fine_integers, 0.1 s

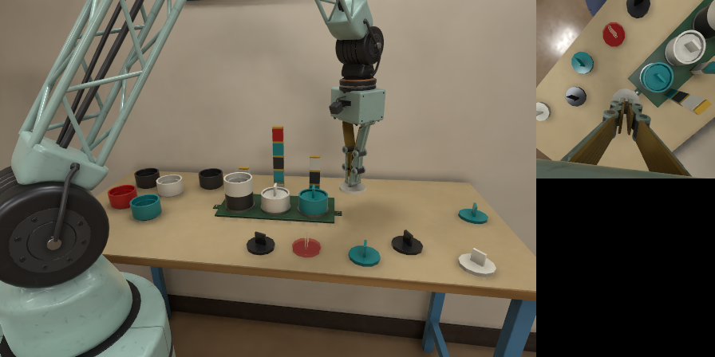R 461 -567 916, 0 -2 -100, 92 39 -1, 5. Base. Camera -392 -301 1289, 92 -3 -39, -5 -100 -3
46087,-56743,91633,17226,26151,-286,491,0,0,0

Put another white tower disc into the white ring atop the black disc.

47686,-51551,92625,15179,27532,-73,0,0,5,0
